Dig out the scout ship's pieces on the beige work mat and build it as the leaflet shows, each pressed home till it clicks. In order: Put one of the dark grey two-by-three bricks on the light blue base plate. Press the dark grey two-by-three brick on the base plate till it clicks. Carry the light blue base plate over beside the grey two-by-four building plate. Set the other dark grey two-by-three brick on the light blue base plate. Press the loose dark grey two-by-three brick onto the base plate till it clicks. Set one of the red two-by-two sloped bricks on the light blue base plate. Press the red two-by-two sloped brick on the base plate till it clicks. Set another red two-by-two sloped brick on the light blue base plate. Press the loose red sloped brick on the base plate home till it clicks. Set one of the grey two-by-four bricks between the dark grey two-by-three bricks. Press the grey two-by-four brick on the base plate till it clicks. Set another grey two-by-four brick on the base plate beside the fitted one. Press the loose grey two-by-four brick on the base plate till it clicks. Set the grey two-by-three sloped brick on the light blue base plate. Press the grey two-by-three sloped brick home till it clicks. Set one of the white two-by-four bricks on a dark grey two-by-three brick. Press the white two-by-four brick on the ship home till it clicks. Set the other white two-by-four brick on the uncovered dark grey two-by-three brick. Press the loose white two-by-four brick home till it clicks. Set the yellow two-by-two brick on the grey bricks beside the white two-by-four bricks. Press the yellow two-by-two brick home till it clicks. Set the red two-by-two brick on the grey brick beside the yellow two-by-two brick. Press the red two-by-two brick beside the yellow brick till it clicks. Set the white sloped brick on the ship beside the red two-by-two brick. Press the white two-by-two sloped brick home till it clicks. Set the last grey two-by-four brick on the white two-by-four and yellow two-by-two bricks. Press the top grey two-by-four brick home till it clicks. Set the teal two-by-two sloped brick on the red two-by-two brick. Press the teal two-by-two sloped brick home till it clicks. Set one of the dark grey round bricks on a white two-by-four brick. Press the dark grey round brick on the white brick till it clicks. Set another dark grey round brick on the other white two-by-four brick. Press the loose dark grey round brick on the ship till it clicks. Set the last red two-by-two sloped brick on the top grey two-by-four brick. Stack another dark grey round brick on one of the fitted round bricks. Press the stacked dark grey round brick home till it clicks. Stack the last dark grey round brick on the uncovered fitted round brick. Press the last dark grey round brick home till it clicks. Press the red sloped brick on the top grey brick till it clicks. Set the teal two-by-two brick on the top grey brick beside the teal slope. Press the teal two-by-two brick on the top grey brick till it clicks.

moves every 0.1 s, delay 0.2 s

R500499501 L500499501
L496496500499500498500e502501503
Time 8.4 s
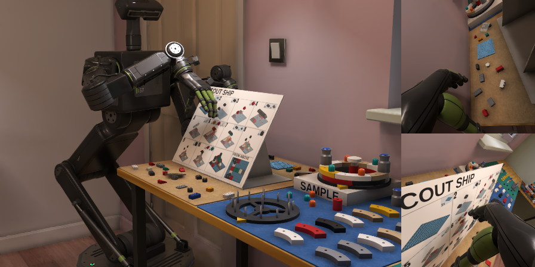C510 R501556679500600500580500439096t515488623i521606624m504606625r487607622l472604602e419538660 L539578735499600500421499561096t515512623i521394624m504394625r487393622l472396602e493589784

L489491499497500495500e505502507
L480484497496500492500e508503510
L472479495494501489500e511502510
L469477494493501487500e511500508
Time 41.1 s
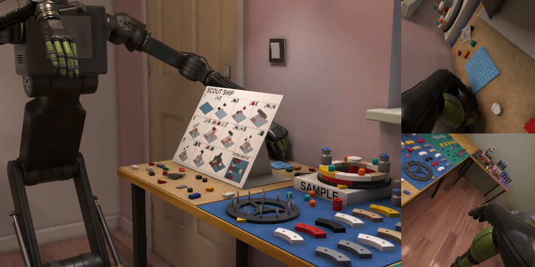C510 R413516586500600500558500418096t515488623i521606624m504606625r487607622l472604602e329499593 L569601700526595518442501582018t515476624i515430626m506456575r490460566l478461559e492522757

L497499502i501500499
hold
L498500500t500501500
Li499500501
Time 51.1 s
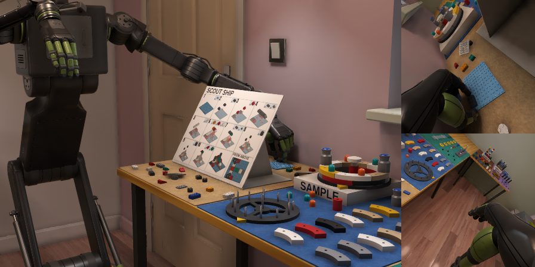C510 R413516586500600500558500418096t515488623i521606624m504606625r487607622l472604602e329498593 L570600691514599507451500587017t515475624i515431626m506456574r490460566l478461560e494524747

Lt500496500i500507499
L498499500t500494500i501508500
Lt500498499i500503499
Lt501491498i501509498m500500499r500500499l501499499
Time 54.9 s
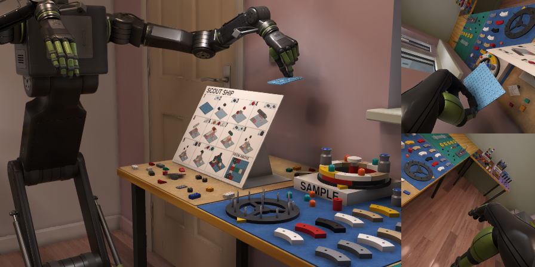C510 R413516586500600500558500418096t515488623i521606624m504606625r487607622l472604602e329498593 L569519661537593505470506595010t515471624i515437626m506455563r490457556l478458551e504499740

L454501479494504499500
L453514481494503500500
L455524484495502501500e497509511
L458529486495502502500e496512509
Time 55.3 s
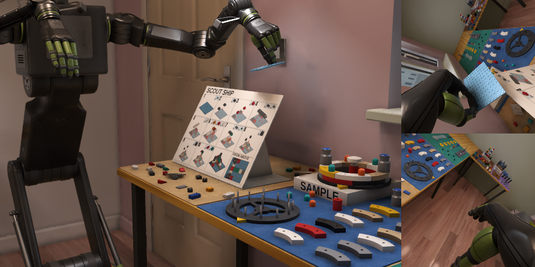C510 R413516586500600500558500418096t515488623i521606624m504606625r487607622l472604602e329498593 L551515651540592495477515596010t515471624i515437626m506455563r490457556l478458551e503502743

L460534487496501502500e495517504
L461536487497500502500e495518500
L463538488497499502500
L465539489498499503500
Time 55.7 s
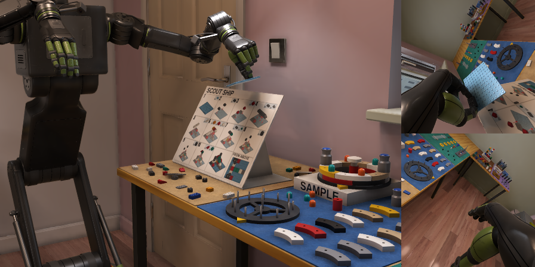C510 R413516586500600500558500418096t515488623i521606624m504606625r487607622l472604602e329499593 L533529644538592488478521595010t515471624i515437626m506455563r490457556l478458551e501508746

L467541490499499503500
L468542490499498502500
L469542491500497502500
L471543491501496502500
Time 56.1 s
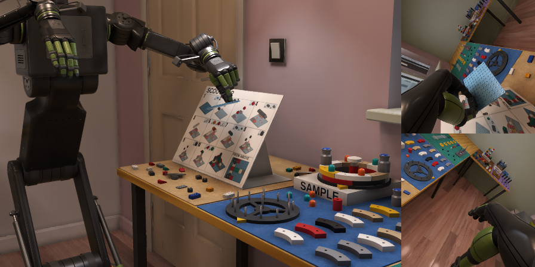C510 R413516586500600500558500418096t515488623i521606624m504606625r487607622l472604602e329499593 L520544640535593487476523594010t515471624i515437626m506455563r490457556l478458551e499515745

L472544492501495502500
L473545492503494502500
L475547494505492502500
L478546495507490502500e480525477
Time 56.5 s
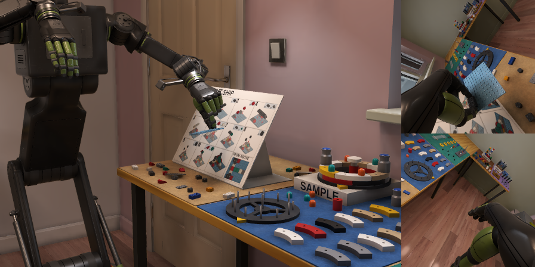C510 R413516586500600500558500418096t515488623i521606624m504606625r487607622l472604602e329499593 L506566635532594490468520593010t515471624i515437626m506455563r490457556l478458551e491531738

L484541498509489502500e482519475
L491533500510488501500e484515474
L497522502509489501500
L501510503507492501500
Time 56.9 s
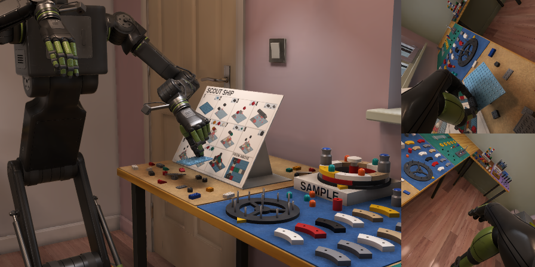C510 R413516585500600500558500418096t515488623i521606624m504606625r487607622l472604602e329498593 L498586634529595506454508588010t515471624i515437626m506455563r490457556l478458551e483540727

L502502503504496500500
hold
hold
hold
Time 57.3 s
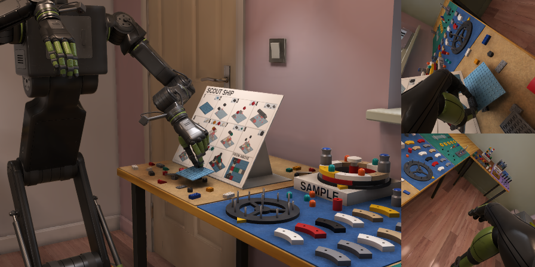C510 R413516585500600500558500418096t515488623i521606624m504606625r487607622l472604602e329499593 L498591635527595518445500584010t515471624i515437626m506455563r490457556l478458551e481541724

L499504501500501498500
L499510502500501496500
L498512502
L499509501
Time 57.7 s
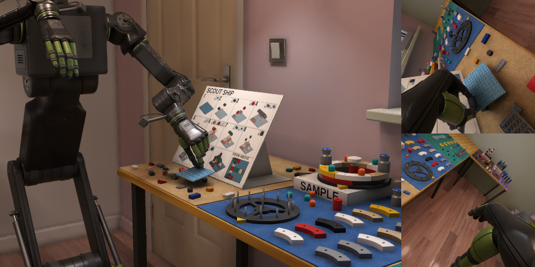C510 R413516585500600500558500418096t515488623i521606624m504606625r487607622l472604602e329499593 L498593635530594518446502584010t515471624i515437626m506455563r490457556l478458551e481542724

L499505500
L496501499
L493499497
L491499496
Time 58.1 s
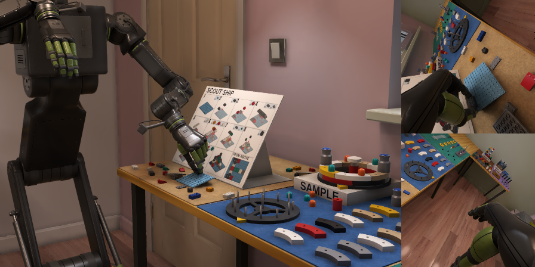C510 R413516585500600500558500418096t515488623i521606624m504606625r487607622l472604602e329499593 L497596635531593518446502584010t515471624i515437626m506455563r490457556l478458551e479543723

L492501496498500503500
L494503497496500506500
L497505499494500509500
L499506500493500510500
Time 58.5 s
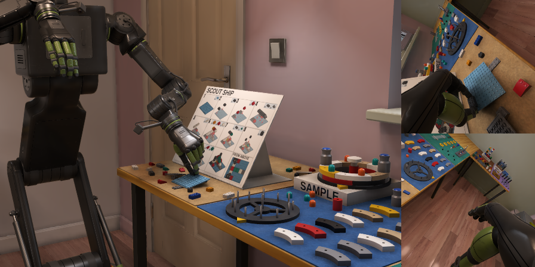C510 R413516585500600500558500418096t515488623i521606624m504606625r487607622l472604602e329499593 L493597633527595515446502584010t515471624i515437626m506455563r490457556l478458551e478544723

L500506501494501509500
L500506501495501507500
L501503502497500504500
L500500501
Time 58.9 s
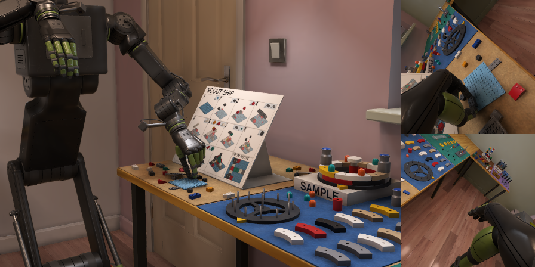C510 R413516586500600500558500418096t515488623i521606624m504606625r487607622l472604602e329499593 L493600632514599506447502585010t515471624i515437626m506455563r490457556l478458551e479544727

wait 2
L499499500500500500500t501487497i502514496
Lt500495499i501505499
Lt500501500i500499500
L500498501t500503500i500497500
L500496501t500505500i500495500
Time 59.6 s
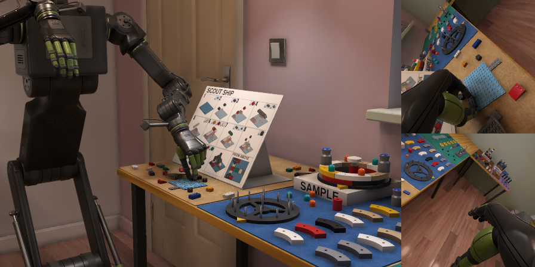C510 R413516585500600500558500418096t515488623i521606624m504606625r487607622l472604602e329499593 L493600632513599505446502584011t515471624i515437626m506455563r490457556l478458551e479544727

L500493501t500506500i500493500m500502503r500500503l500502504
L499489501t500503500i500495500m500501503r500501504l500501503
L499488501i500498500m500502508r500502507l501502506
L500491501t500499500m500501507r500501504l501500503
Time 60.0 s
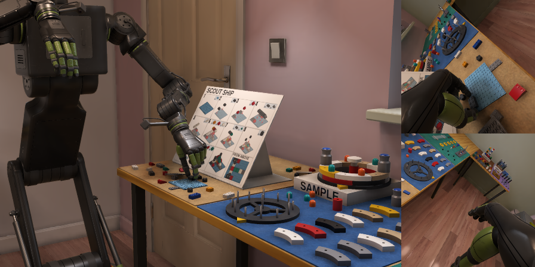C510 R413516585500600500558500418096t515488623i521606624m504606625r487607622l472604602e329499593 L493598632513599505446503584019t515477624i515431626m506456564r490458557l478459553e479544727

Lm500500506r500500504l500500503
Lm500500502r500500502l500500502
Lm500500502r500500502
Lm500500502r500500502
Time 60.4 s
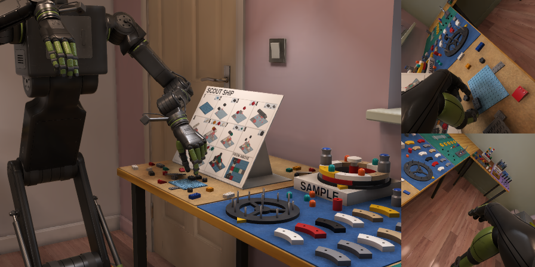C510 R413516585500600500558500418096t515488623i521606624m504606625r487607622l472604602e329499593 L493596632513599505446503584018t515477624i515430626m507457572r490459563l478460557e480543728

Lr500500502l500500501
Lr500501501
Lr500501501
L500500501
Ll501501501
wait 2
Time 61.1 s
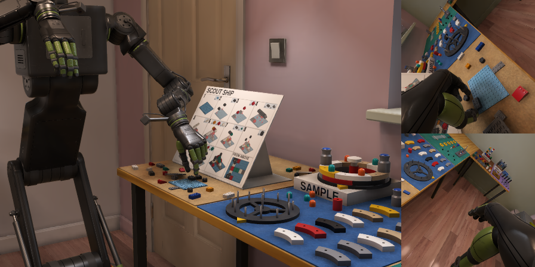C510 R413516585500600500558500418096t515488623i521606624m504606625r487607622l472604602e329499593 L493596632513599505446502584018t515476624i515430626m507457574r490460566l478460559e480543728

L492496505500502501500
L483493511499504502500e504497510
L473491517499505503500
L466492522499507504500
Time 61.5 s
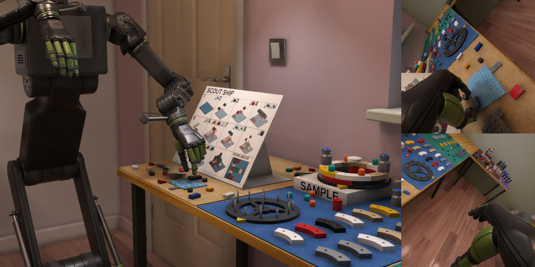C510 R413516585500600500558500418096t515488623i521606624m504606625r487607622l472604602e329499593 L490595634512599504449502586018t515476624i515430626m507457574r490460566l479461560e481543730

L462496523499508504500
L462500523499508505500
L462504523499508505500
L464506522499508504500
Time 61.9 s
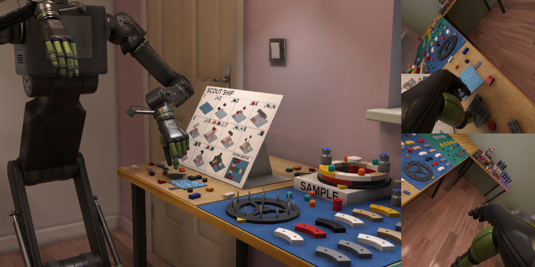C510 R413516586500600500558500418096t515488623i521606624m504606625r487607622l472604602e329499593 L474593643506600502458501591018t515476624i515430626m507457574r490460566l479461560e480543740

L471507518499506504500
L479506513500504503500
L489504507
L496501502500501501500
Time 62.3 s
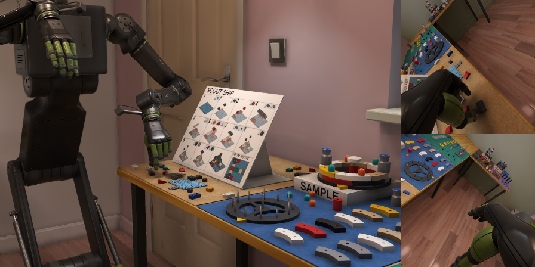C510 R413516586500600500558500418096t515488623i521606624m504606625r487607622l472604602e329499593 L461596651501600500467500594018t515476624i515430626m507457574r490460566l479461560e478544747

hold
hold
hold
hold
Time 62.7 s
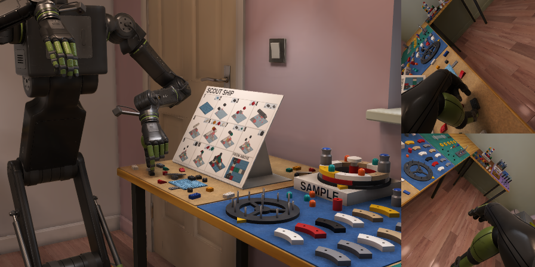C510 R413516585500600500558500418096t515488623i521606624m504606625r487607622l472604602e329499593 L460596651500600500467500595018t515476624i515430626m507457574r490460566l479461560e477544747

L501505501e501499499
L501512501500499499500e499501500
L501512502
L499508501
hold
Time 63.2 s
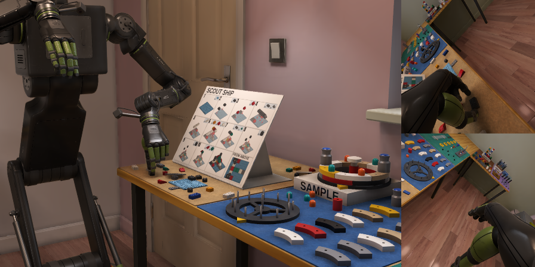C510 R413516586500600500558500418096t515488623i521606624m504606625r487607622l472604602e329498593 L460600651500600500467500594018t515476624i515430626m507457574r490460566l479461560e477544747

hold
hold
Lt501495500i500506500
hold
Li500507500
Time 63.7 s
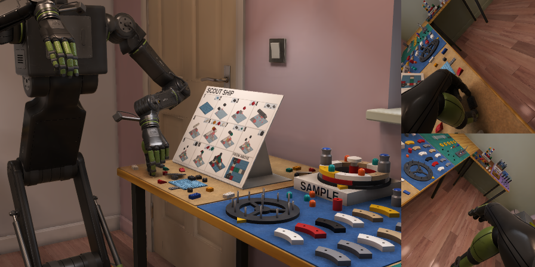C510 R413516586500600500558500418096t515488623i521606624m504606625r487607622l472604602e329499593 L460601651500600500467500594018t514477624i515430626m507457574r490460566l479461560e477545747

Lt500495500i501508499
Lt500496500i501509499
Lt500501500i501505499
Lt500495499i501508498r500500499l500500499
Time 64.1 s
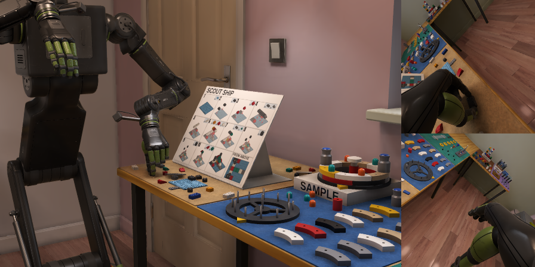C510 R413516585500600500558500418096t515488623i521606624m504606625r487607622l472604602e329499593 L460601651501600499467501594011t515471625i515435626m507457574r490460566l479461560e477545747

Lt501489497i502513496m500500497r500500497l500500498
Lt501485496i502516495l501500497
L500501502m500500497r500500497
Lt502485495m500500497r500500497l501499497
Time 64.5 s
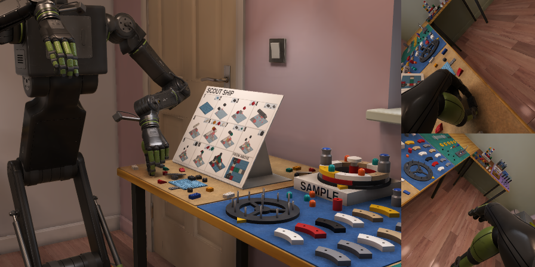C510 R413516586500600500558500418096t515488623i521606624m504606625r487607622l472604602e329499593 L460601651500600500467500594009t515471624i515437626m507457573r490460564l479461558e477545747

Lt502485496m500500497
L500501502500500500500m500500497r500500497l500500498
Lm500500497r500500497l500500498
L500500502
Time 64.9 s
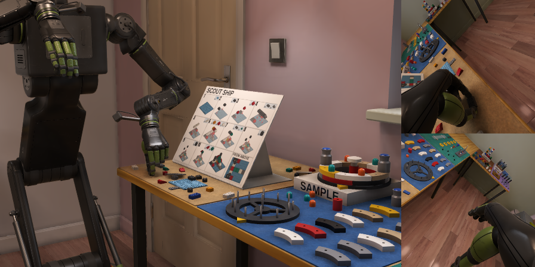C510 R413516585500600500558500418096t515488623i521606624m504606625r487607622l472604602e329499593 L460601651500600500467500594009t515471624i515437626m507457569r491460561l479460555e477545747

L500494502m500500497r499499497l500499498
L501488500
L506484492500498500500m500500497l500499498
L511485483500496500500
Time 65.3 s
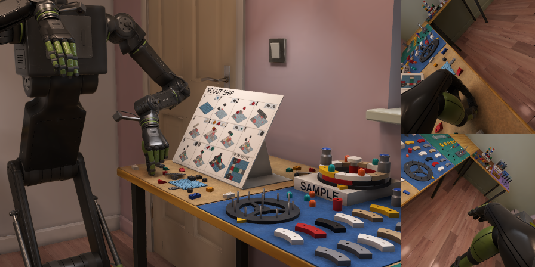C510 R413516585500600500558500418096t515488623i521606624m504606625r487607622l472604602e329499593 L460599652500600500467500594009t515471624i515437626m507457566r490460558l479460553e477544747

L519486471500493500500m500499498r500499499l500499499
L526488462500491500500
L529495457500490500500
L529503458500490500500m500499500r500498499
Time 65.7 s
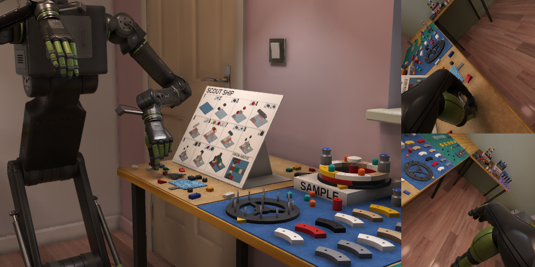C510 R413516586500600499558500418096t515488623i521606624m504606625r487607622l472604602e329498593 L467593642500600500459500591009t515471624i515437626m507456563r490459557l478459551e478545736

L523507467500491500500
L515508478499494500500e496500477
L507505489499497499500
hold
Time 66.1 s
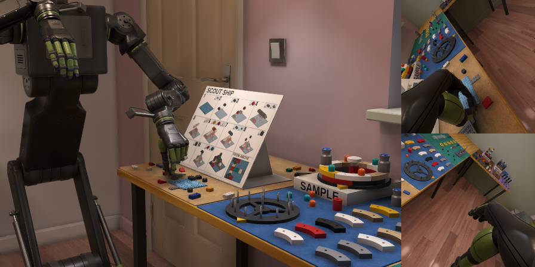C510 R413516585500600500558500418096t515488623i521606624m504606625r487607622l472604602e329499593 L478595626499600501447499585010t515471624i515437626m507455563r490457556l478459551e476546722

L500499501
hold
L500500501
L500503501
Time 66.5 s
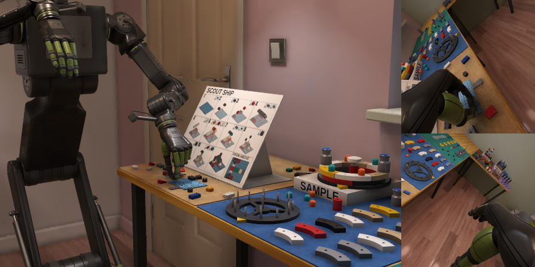C510 R413516586500600500558500418096t515488623i521606624m504606625r487607622l472604602e329499593 L479596624500600500446500584010t515471624i515437626m507455563r490457556l478459551e476546721

L499506501
L499506501
L499504501
L500503501
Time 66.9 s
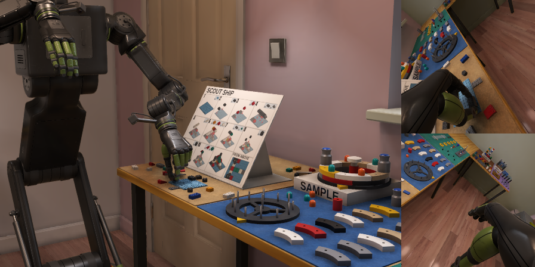C510 R413516585500600500558500418096t515488623i521606624m504606625r487607622l472604602e329499593 L480599624500600500446500584010t515471624i515437626m507455563r490457556l478459551e475546721

L500502501
L499501501
hold
hold
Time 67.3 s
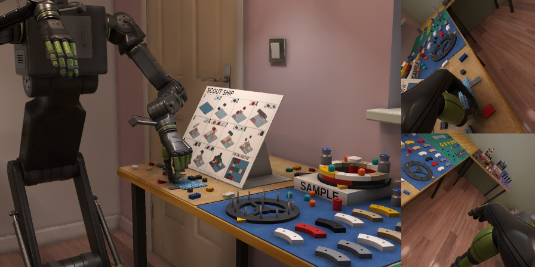C510 R413516585500600500558500418096t515488623i521606624m504606625r487607622l472604602e329499593 L480600624501600500446500584010t515471624i515437626m507455563r490457556l478459551e475547721

L500499501t501488497i502512497
Lt500496499i500504499
Lt500501500i500499500
L500498501t500503500i500497500
L500497501t500505500i500496500
L500495501
L500492501t500501500i500497500m500501503r500501502l500501501
L499491502m500501507r500503503l500501504
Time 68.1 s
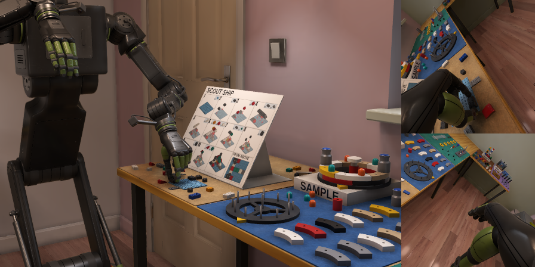C510 R413516585500600500558500418096t515488623i521606624m504606625r487607622l472604602e329499593 L479599624500600500446500584017t515475624i515433626m507455563r490457556l478459551e475547721

L494492510m500502507r500502506l500501503
L490495516i500500499m499501507r500501504l501501506
L492498513m499500505
Lm499500502r500499504l501501504
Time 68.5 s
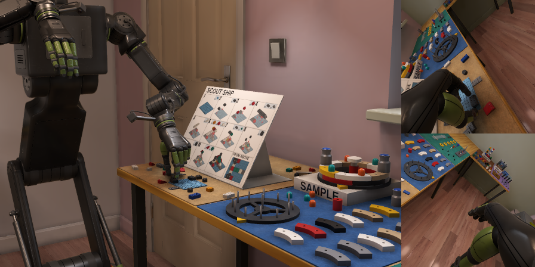C510 R413516585500600500558500418096t515488623i521606624m504606625r487607622l472604602e329499593 L477596627500600500446500584016t515475624i515431626m507457570r490460561l478460555e475547725

Lm500499502l500500502
Li500501500r500500502
Lr500500502l500500501
Lm500500501r500501501
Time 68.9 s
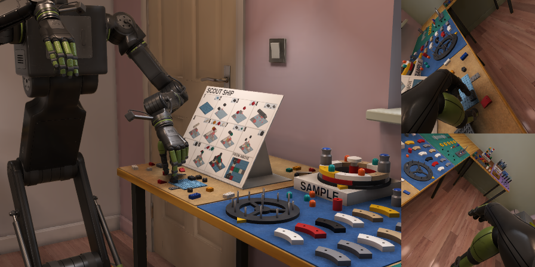C510 R413516585500600500558500418096t515488623i521606624m504606625r487607622l472604602e329499593 L477596628500600500446500584016t515475624i515431625m506456573r490459565l479461559e475547726

L500500501
L499502501
L498506502
L498512504
L498516506
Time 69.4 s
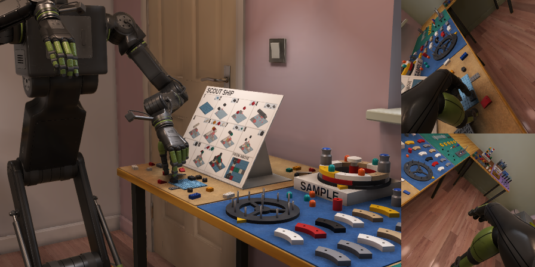C510 R413516586500600500558500418096t515488623i521606624m504606625r487607622l472604602e329499593 L476597628500600500446500584016t515475624i515432625m506457574r490460566l479461560e475547726

L498519508
L499520509i500499501
L502520511504500502500
L502515509i500498502
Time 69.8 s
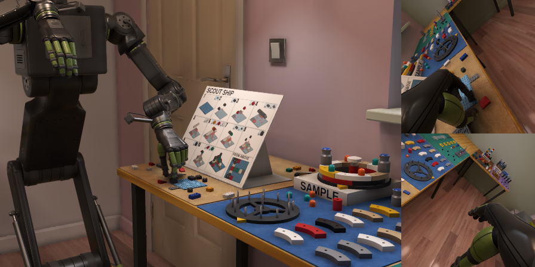C510 R412516586500600499558499418096t515488623i521606624m504606625r487607622l472604602e329499593 L476598628502600496446504584015t515475624i515433624m506456574r490460566l479461560e474548727

L500506505i499498502
L499499502
L499494501
L499493501i499499501e505495496
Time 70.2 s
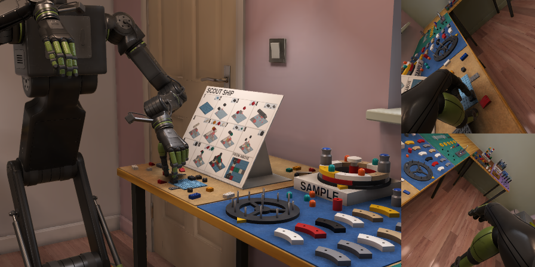C510 R413516585500600500558500418096t515488623i521606624m504606625r487607622l472604602e329499593 L476597629501600498447502584016t515475624i515432625m506456574r490460566l479461560e475548727

L499494501i500501500e504496497
Li500501499
hold
hold
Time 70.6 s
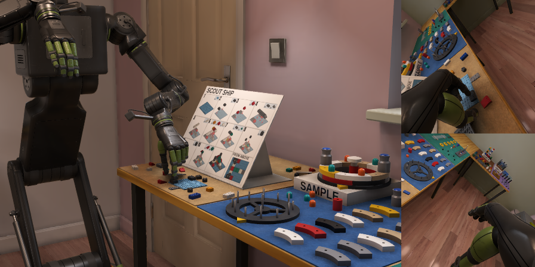C510 R413516585500600500558500418096t515488623i521606624m504606625r487607622l472604602e329499593 L476596629500600500446500584016t515475624i515431626m506456574r490460566l479461560e476546726

L497497502500497500500t500497499i500505499
L494495505500493500500t500492498i501509498m500500498r500500499l500500498
L490493509500488500500t500498500i500502500m500500499r500500501l501500500
L487491511500484500500t501494499i501504499m500500499r500500499l500500499
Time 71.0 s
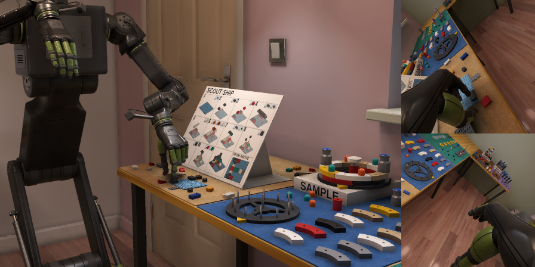C510 R413516585500600500558500418096t515488623i521606624m504606625r487607622l472604602e329499593 L476595629500600500444500583013t515473624i515434625m506456574r490460566l479461560e475547726

L486490511499483500500t500501501i500499501m500500501r500500501l500500501
L487490511499483500500t500502501i500498501
L487491511500483500500i499496501
L486491511501483500500
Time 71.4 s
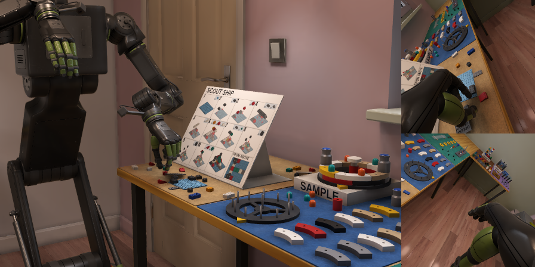C510 R413516585500600500558500418096t515488623i521606624m504606625r487607622l472604602e329499593 L470591633500600499426501568007t515469624i516437625m506457573r490460565l479461559e469552725

L486491512501483500500
L487491511500484500500
L489493509500487500500
L492495507500490500500e493502493
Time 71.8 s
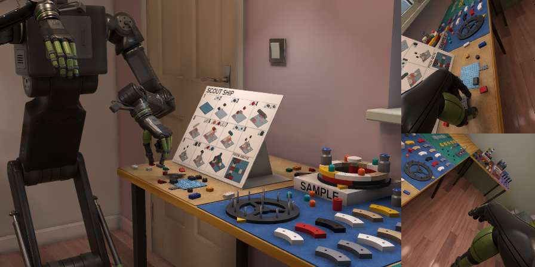C510 R413516585500600500558500418096t515488623i521606624m504606625r487607622l472604602e329499593 L464588638500600500411500546012t515472625i515434625m506456574r490460566l478461560e461555722

L496497504
hold
L500499501
hold
